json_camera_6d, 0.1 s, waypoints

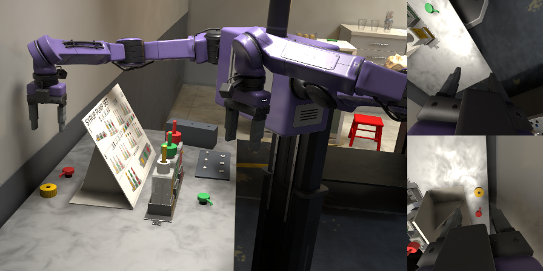R -438 -27 1336, -7 94 34, -100 -7 -1, 66. L 88 11 1075, -8 93 35, 67 31 -67, 64. Base. Camera 705, 8 -93 -35
{"right": {"position": [-0.438, -0.027, 1.336], "rotation": [-0.013, 0.340, -0.940, -0.998, -0.070, -0.011], "gripper": 0.066}, "left": {"position": [0.088, 0.011, 1.075], "rotation": [0.734, -0.182, 0.654, 0.675, 0.307, -0.672], "gripper": 0.064}, "base": [0.000, 0.000, 0.000]}

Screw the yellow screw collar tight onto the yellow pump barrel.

{"right": {"position": [-0.445, -0.045, 1.381], "rotation": [-0.057, 0.336, -0.940, -0.997, -0.076, 0.033], "gripper": 0.066}, "left": {"position": [0.093, 0.011, 1.074], "rotation": [0.732, -0.184, 0.656, 0.676, 0.306, -0.670], "gripper": 0.065}, "base": [0.000, 0.000, 0.067]}
